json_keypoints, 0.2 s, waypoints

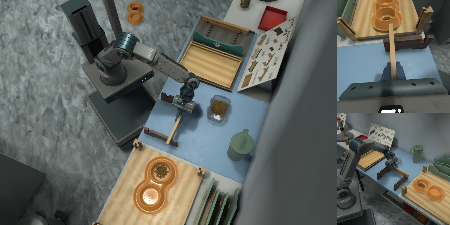R 570 123 101, 33 -57 -76, -86 -50 0, 13. Base. Camera 1022 -195 1502, -34 20 -92, 57 82 -4
{"arm": {"points": [531.1, 190.9, 192.0, 585.0, 131.3, 101.4, 556.0, 114.4, 101.4]}, "base": [0.0, 0.0, 0.000]}

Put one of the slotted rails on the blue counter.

{"arm": {"points": [531.0, 190.9, 179.9, 579.4, 128.1, 89.3, 561.7, 117.8, 89.3]}}
